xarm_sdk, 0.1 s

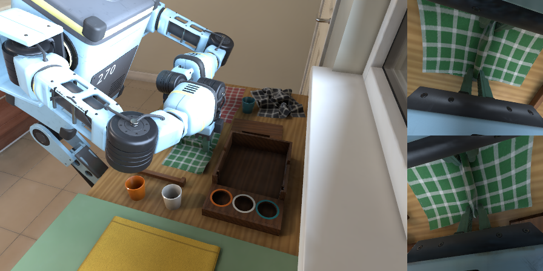R 441 -49 14, -4 1 -100, 1 100 1, 14. L 341 -44 14, 6 -1 -100, -1 -100 1, 13. Base. Camera 651 -705 605, -25 74 -62, 95 32 0
right.set_servo_cartesian([441.4, -49.4, 13.8, 179.5, -2.1, 179.2])
right.set_gripper_position(111)
left.set_servo_cartesian([341.3, -43.5, 14.2, 179.6, -3.4, -0.6])
left.set_gripper_position(99)
base.move(0.0, 0.0, 0.0)

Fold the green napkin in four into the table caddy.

right.set_servo_cartesian([440.4, -49.7, 10.8, 179.5, -2.1, 179.2])
right.set_gripper_position(57)
left.set_servo_cartesian([341.4, -43.5, 11.2, 179.5, -3.3, -0.5])
left.set_gripper_position(54)
base.move(-0.1, 0.0, 0.0)
